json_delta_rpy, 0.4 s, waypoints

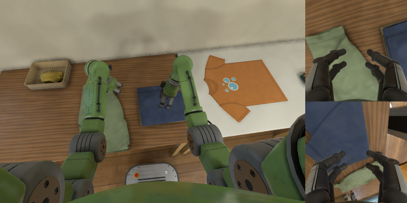R 468 -99 148, -16 27 -95, -96 20 21, 50, tips 18 -33 147, 18 33 147, -18 33 147, -18 -33 146. L 577 184 139, 25 -1 -97, -27 -96 -6, 50, tips 19 33 146, 18 -32 146, -18 -33 146, -18 33 146. Base. Head -5 62. Camera 98 -5 860, 47 -4 -88, -9 -100 0

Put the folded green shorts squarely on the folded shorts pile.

{"right": {"position": {"x": -7.2, "y": 107.5, "z": -14.4}, "rotation": {"roll": -5.6, "pitch": -6.9, "yaw": 7.6}, "thumb": {"thumb_x": 0.0, "thumb_y": -0.1, "thumb_z": 0.0}, "middle": {"middle_x": 0.0, "middle_y": 0.2, "middle_z": -0.1}, "ring": {"ring_x": 0.0, "ring_y": -0.2, "ring_z": -0.1}}, "left": {"position": {"x": -43.9, "y": 68.9, "z": -7.9}, "rotation": {"roll": 3.2, "pitch": 5.6, "yaw": -24.9}, "thumb": {"thumb_x": 0.0, "thumb_y": 0.1, "thumb_z": 0.0}, "index": {"index_x": 0.0, "index_y": 0.3, "index_z": 0.0}, "middle": {"middle_x": 0.0, "middle_y": 0.2, "middle_z": 0.0}, "ring": {"ring_x": 0.0, "ring_y": -0.2, "ring_z": 0.0}}, "base": {"forward": 0.1, "left": -0.1, "turn_left": 0.0}}
